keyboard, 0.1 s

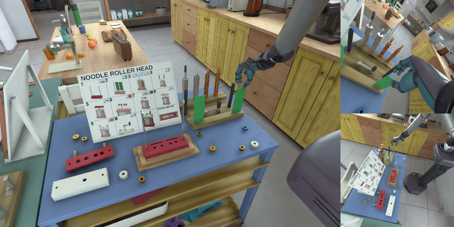R 309 452 792, -5 99 12, -34 -12 93, 22, tips 15 28 124, 24 65 125, 6 65 126, -10 40 67, -21 39 60. Base. Camera 645, -2 61 79, 100 3 0

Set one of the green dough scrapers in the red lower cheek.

-
